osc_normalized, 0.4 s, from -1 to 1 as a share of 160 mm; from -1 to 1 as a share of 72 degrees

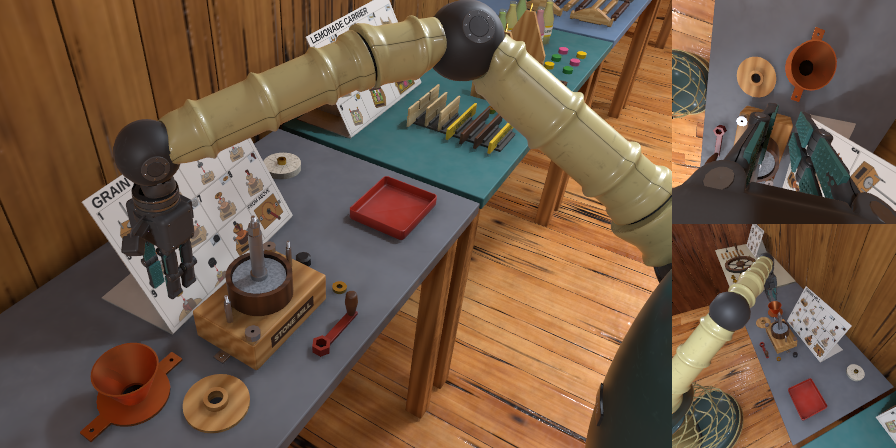R 862 55 240, 4 -1 -100, 96 -26 4, 27. Base. Camera 398 615 903, 25 -73 -63, -95 -33 0

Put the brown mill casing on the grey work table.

[-0.373, -0.414, 0.104, -0.003, -0.017, 0.001, 0.52, 0.000, 0.000, 0.000]
